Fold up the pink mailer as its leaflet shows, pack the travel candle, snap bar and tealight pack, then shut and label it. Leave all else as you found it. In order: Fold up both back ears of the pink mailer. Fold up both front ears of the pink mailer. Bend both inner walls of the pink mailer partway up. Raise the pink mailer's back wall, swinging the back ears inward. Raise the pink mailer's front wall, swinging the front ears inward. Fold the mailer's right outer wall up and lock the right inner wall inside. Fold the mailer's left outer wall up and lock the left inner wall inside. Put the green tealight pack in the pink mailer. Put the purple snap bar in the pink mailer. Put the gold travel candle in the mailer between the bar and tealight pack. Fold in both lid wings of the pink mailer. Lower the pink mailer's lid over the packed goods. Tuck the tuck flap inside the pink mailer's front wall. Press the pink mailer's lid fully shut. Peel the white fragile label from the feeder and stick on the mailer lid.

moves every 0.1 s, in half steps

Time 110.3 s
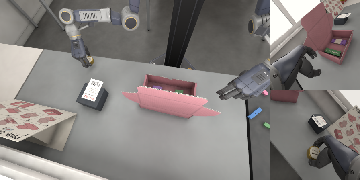C567 R412656363500600500509500400046t515515624i524576625m506576625r490541557l479541552e478623400 L572628299482598508575509565048t515485625i524422625m506422625r490460566l478461559e624622370

R544452477500502500500
R568474466500504500500t500513498r500501499
R584488459500504500500
R590492456500506500500
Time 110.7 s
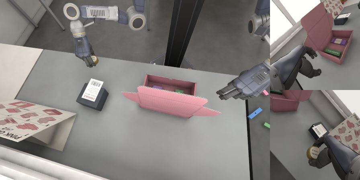C567 R425649356500600500507500400046t515514624i524576625m506576625r490542556l478541551e487626402 L572628299482598508575509565048t515485625i524422625m506422625r490460566l478461559e624622370

R591494453
R591494453500504500500
R591494453500506500500
R589494454499506498500
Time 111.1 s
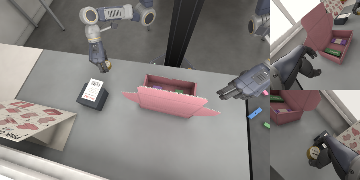C567 R445647345499600500503501400046t515514624i524576625m506575625r490542556l478541551e498628411 L572628299482598508575509565048t515485625i524422625m506422625r490460566l478461559e624622370

R589494454497504499500
R591494453498504501500
R591494453500506500500
R589494454499506498500
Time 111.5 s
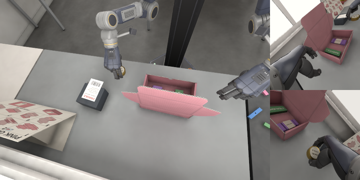C567 R465646334500600500499500400046t515514624i524576625m506575625r490542556l478541551e501627418 L572628299482598508575509565048t515485625i524422625m506422625r490460566l478461559e624622370

R589494454499504498500
R591494453500504500500
R591494453498506501500
R591494453498506501500
